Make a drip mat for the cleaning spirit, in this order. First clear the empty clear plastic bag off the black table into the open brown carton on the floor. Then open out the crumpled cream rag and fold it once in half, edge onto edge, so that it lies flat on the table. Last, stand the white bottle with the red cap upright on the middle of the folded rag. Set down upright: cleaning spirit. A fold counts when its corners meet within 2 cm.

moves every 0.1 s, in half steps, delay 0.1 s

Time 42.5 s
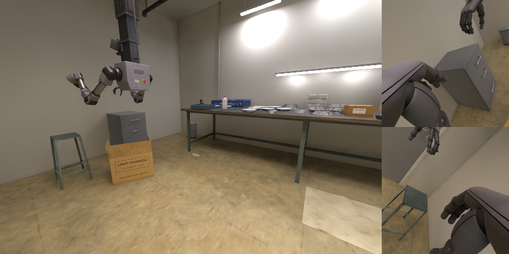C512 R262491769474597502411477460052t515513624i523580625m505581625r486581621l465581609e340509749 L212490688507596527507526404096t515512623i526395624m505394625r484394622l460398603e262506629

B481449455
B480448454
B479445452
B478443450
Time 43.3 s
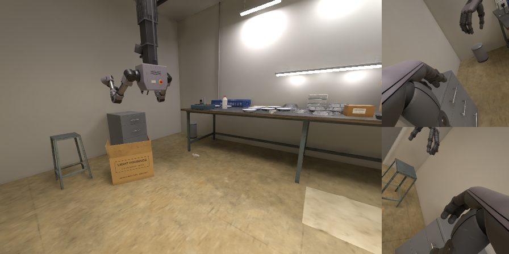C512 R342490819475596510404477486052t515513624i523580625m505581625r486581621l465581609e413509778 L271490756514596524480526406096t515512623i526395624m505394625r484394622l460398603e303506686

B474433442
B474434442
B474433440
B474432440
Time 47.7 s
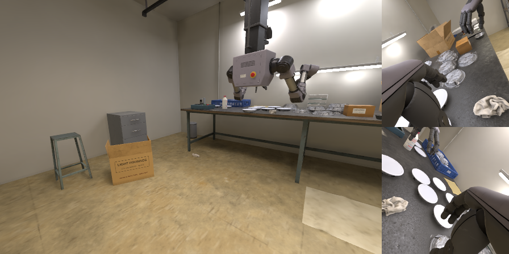C512 R776491643510597524489477597052t515513624i523580625m505581625r486581621l465581609e731509579 L714491716523596485406526523096t515512623i526395624m505394625r484394622l460398603e640506688

hold
hold
hold
Lt502499500i500499499
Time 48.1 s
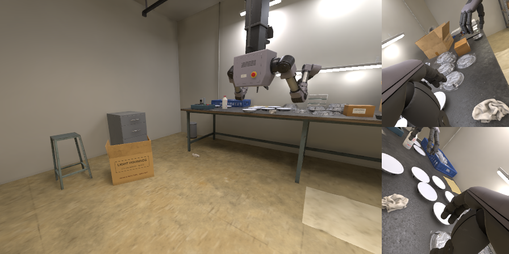C512 R776491641510597524490477597052t515513624i523580625m505581625r486581621l465581609e731509578 L715491714523596485406526523096t515512623i526395624m505394625r484394622l460398603e641506688

Lt527482502i501494497m500494499r500498500
Lt554452492i502477488m500480496r499489496l499497498
Lt555425473i503471481m500467488r498475488l498492494
Lt522414456i503475480m500468484r497472483l497485488
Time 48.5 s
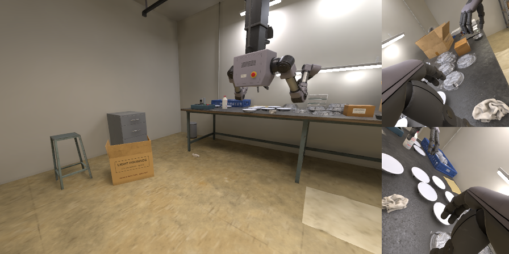C512 R776491641510597524490477597052t515513624i523580625m505581625r486581621l465581609e731509578 L715491714523596485406526523087t560480621i528379617m505379623r483386619l460397603e641506688

Lt487431460m500480486l496483485
Li501493493m500490491r499490491l497489489
Lt485487493m500494494r499494495
Lt495503504i498515514m500512509r500501501l500499499
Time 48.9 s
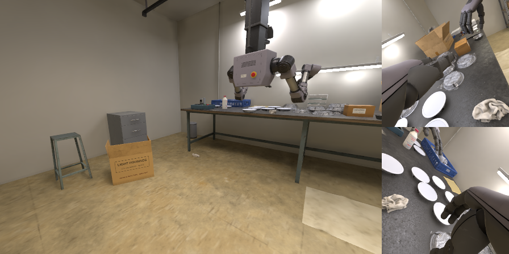C512 R776491641510597524490477597052t515513624i523580625m505581625r486581621l465581609e731509578 L715491714523596485406526523029t561399576i530359599m505351606r480360603l457382590e641506688

Lt495518512i495548529m500558520r504534518l503513509
Lt487532513i492578525m500595494r508582508l511552512
Lt474541505i493574508m500583459r508591466l516576486
Lt469540494i496545497m500542456r504558447l512559462
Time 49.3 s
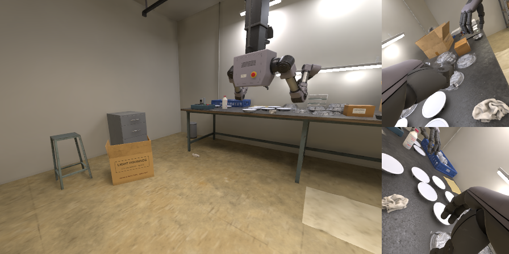C512 R776491641510597524490477597052t515513624i523580625m505581625r486581621l465581609e731509578 L715491714523596485406526523000t553415586i525407628m505415623r485403620l462404603e641506688

Lt479524493m500510477r501516460l505525463
Lt489512495m500502493
Lt491507497i501494502m500500495l500501494
Rt502501500i500502500 Lt493504495i501491504m500500496l500500496
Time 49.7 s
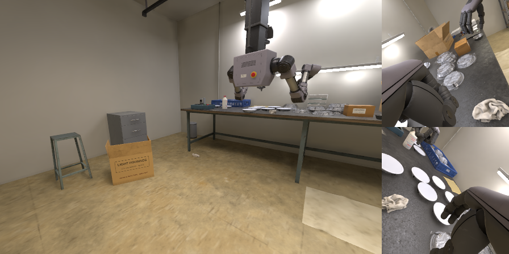C512 R776491641510597524490477597052t515513624i523580625m505581625r486581621l465581609e731509578 L715491714523596485406526523000t531451586i520464620m505457578r489460567l473463564e641506688

Rt524514500i502516499m500508502r500502501 Lt493504496l500499496
Rt547536489i503535493m500527502r499516501l499507499 Lt494504495l500499498
Rt549557472i505550480m500549493r497535496l496519494 Lt494505496
Rt524566458i505543475m500559476r495547485l494527488 Lt494505495
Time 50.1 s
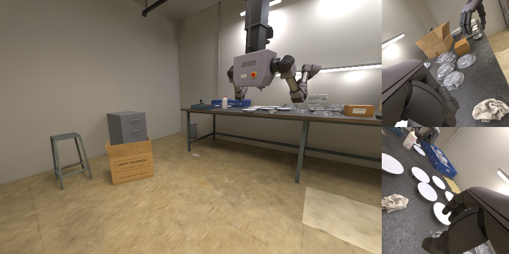C512 R776491641510597524490477597053t554536620i526608621m505601628r485592623l464585609e731509578 L715491714523596485406526523000t531453585i519466618m505457575r489460566l473462560e641506688

Rt492556461i503524482r496540481l493530481 Lt495506496i501486506
Ri501509491r497526482l495521484
Rt487513493i500502498r499511491l498510491 Lt496507496i501486506
Rt497497504i498484514m500486511r500499500 Lt496507496i501485506
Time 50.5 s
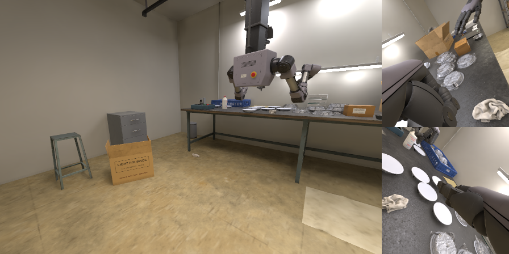C512 R776491641510597524490477597030t559601575i530641599m505651604r480641602l456619589e731509578 L715491714523596485406526523000t531454585i519466619m505457575r489460566l473462560e641506688

Rt496482511i495453529m500442522r503467518l503485510 Lt496508496
Rt486468512i492422525m500405496r508418508l512446514 Lt496507495
Rt471460504i493426509m500417459r508408467l516423485 Li501485506
Rt469457494m500457455r504441448l512441461
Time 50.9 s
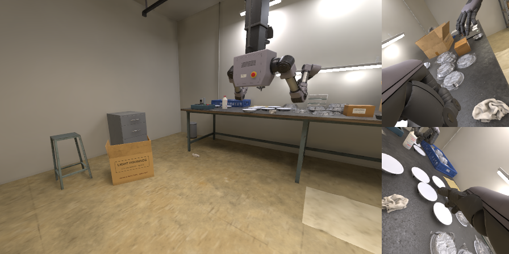C512 R776491641510597524490477597000t554590589i525594628m505587624r485599620l461596602e731509578 L715491714523596485406526523000t531456584i519466619m505457575r489460566l473462560e641506688

Rt476461484r501483460l504476464 Li501487505
Rt482466477i499490497m500498493r500499486 Lt499503498
Rt483467476i500498498m500499494r500500496l500499494 Lt498502498i501493502
R500504502t488457483i500497498m500500496l500500496 L500504500t498501499i500495502
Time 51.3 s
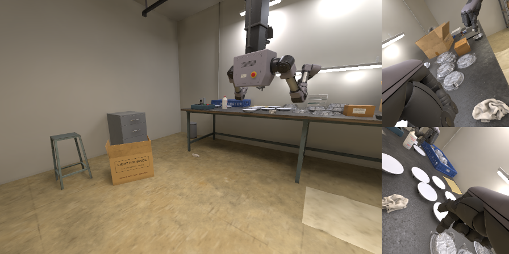C512 R776491641510597524490477597000t534593584i521550625m505544578r489540567l473538563e731509578 L715491714523596485406526523000t528459581i520455624m505457575r489460566l473462560e641506688

R497512506t495458514i500503501 L502512500t497500499
R496524514498498502500t495469519i501513503 L506524503502502502500i500498501
R493540523496496503500t494467518i501514503 L510540503504504502500t497499499
R492554531495494505500t496468519i501517505 L514554504506506503500i500501500
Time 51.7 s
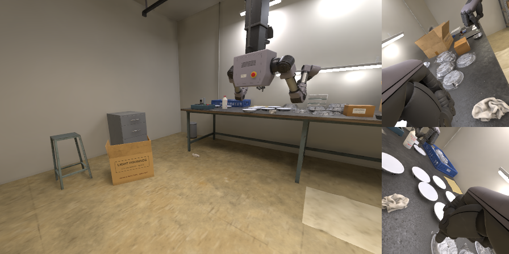C512 R776494643509597523489478597000t530575565i519524611m505544575r489540566l473538560e728510580 L716494715522596486406525525000t525458581i521451625m505457575r489460566l473462560e641507686

R487566539495494505500t495466519i502526513 L513566506505506505500t498499499
R487574543495494505500t495467520i502526515 L515574506507506505500t499499499
R489576543495494505500t496466519i503533518 L517574506507506505500t499499499
R489576543493494505500t496466520 L517576506507506505500i500499500
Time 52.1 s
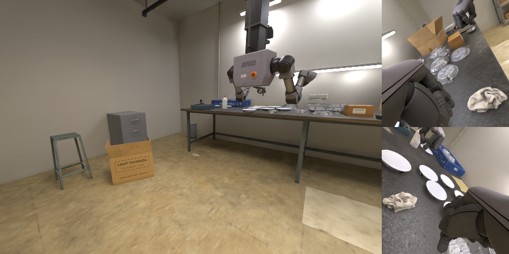C512 R773507650504598520486481597000t530575565i518517600m505544575r489540566l473538560e723512585 L719507716519597488407522529000t522457581i520453625m505457575r489460566l473462560e643509682

R487576543493494505500t495464520 L517576506507506505500t499499500i500499500
R487572543496494503500t497466520 L515574506507506505500i500499500
R489564537496494503500t496466519 L513564506505506505500i500498501
R492552529496496503500t495464519 L512552503506504503500i500498501
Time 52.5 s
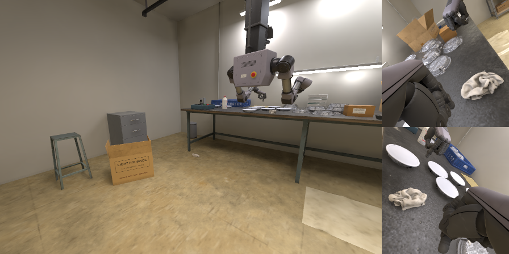C512 R770525660499599515481485597000t530575566i518516597m505544575r489540566l473538560e716512591 L723525717514599493408516535000t521457581i520455624m505457575r489460566l473462560e646512677

R495534522498498502500t495464520 L510534503
R496522514500498500500t496466520 L504522502502502502500
R497510506500498500500t495466518
Rt494464519
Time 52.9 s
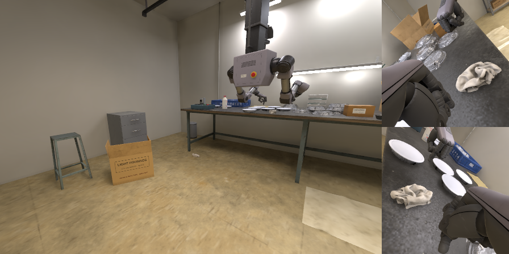C512 R769532664497599514479486597000t530575566i518516597m505544575r489540566l473538560e715512593 L724532718512599494408514538000t521456581i520453624m505457575r489460566l473462560e646512676

Rt496466519
Rt496466520
Rt495466520
Rt498469519i502528519
Rt498469522i502531521m500500502
Rt497466537i504556528m500503517
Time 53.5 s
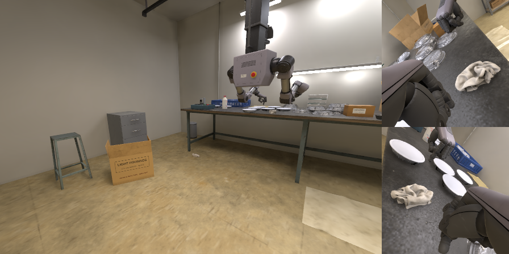C512 R769532664497599514479486597000t530574566i518515596m505544575r489540566l473538560e715512593 L724532718513599494408514538000t521456581i520453624m505457575r489460566l473462560e646512676

Rt496450556i506573529m500519539
Rt491428552i507586523m500551545
Rt488431521i505554501m500553530
Rt490458500i502523496m500537508
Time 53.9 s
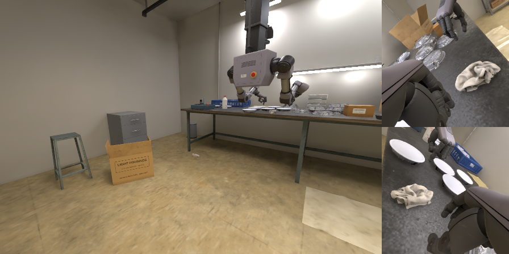C512 R769532664497599514479486597074t524505626i525599624m505588625r489540566l473538560e715512593 L724532718513599494408514538000t521456581i520453624m505457575r489460566l473462560e646512676

Rt493482497i501506499m500518500
Rt496495499i500501501
Ri500499502
Rt499500500i500498501
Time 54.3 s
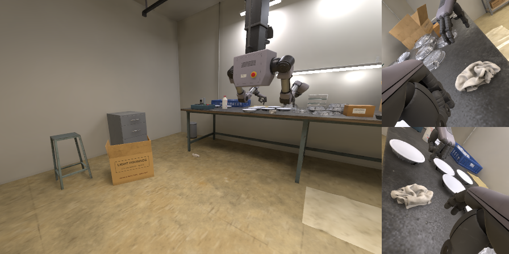C512 R769532664497599514479486597096t517487622i526606623m505606626r489540566l473538560e715512593 L724532718513599494408514538000t521456581i520453624m505457575r489460566l473462560e646512676

Rt511507503i500504499m500503500r500500501
Rt541533499i501513494m500514497r500498513l500499504
Rt557563484i503528483m500526492r499521545l499505525
Rt541584464i504532476m500534484r495572549l493539543
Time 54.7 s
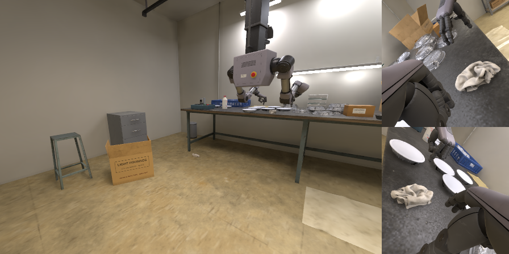C512 R769532664497599514479486597087t560519621i528620617m505621622r489540587l473536569e715512593 L724532718513599494408514538000t521456581i520453624m505457575r489460566l473462560e646512676

Rt499583455i503522482m500531481r491600515l485576525
Rt479554468m500517487l484575497
Rt480524486i500502497m500507493
Rt491504499i499493508m500496503r499506495l497513489
